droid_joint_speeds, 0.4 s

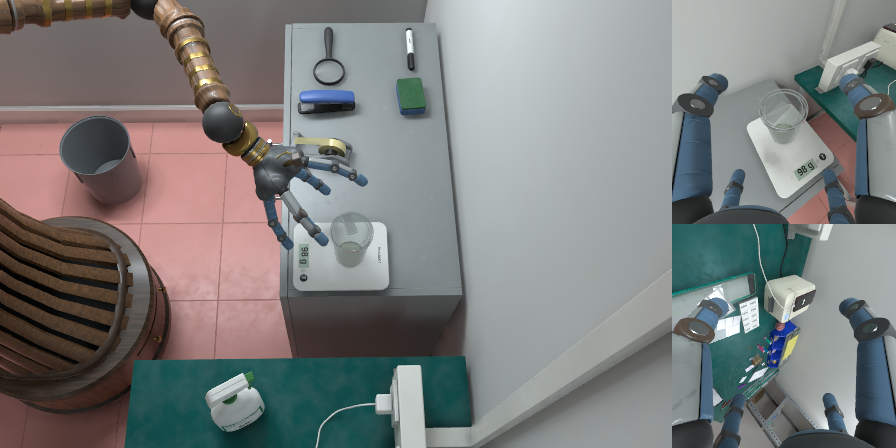R joints 98 75 -83 118 37 -66 68, 660 -715 272, 70 -42 -57, 34 -51 79, 195, tips 0 -110 179, 109 0 179, 0 109 179, -109 0 179. L joints 36 68 -88 106 -148 54 2, 830 -40 174, 70 -43 -57, -3 -81 58, 195, tips 0 110 179, 110 0 179, 0 -110 179, -110 0 179. Torso joints 286. Camera 840 -670 1470, 1 42 -91, 100 -1 1

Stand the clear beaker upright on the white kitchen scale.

[0.00, 0.00, 0.00, 0.00, 0.00, 0.00, 0.00, 0.00, 0.000, 0.000, 0.000, 0.000, 0.000, 0.000, 0.000, 0.000, 0.000, 0.000, 0.000, 0.000, 0.12, 0.14, 0.12, 0.29, 0.18, 0.21, 0.02, 0.00, 0.000, -0.003, 0.001, 0.000, 0.000, 0.000, 0.000, 0.000, 0.000, 0.000, 0.000, 0.000, 0.000]
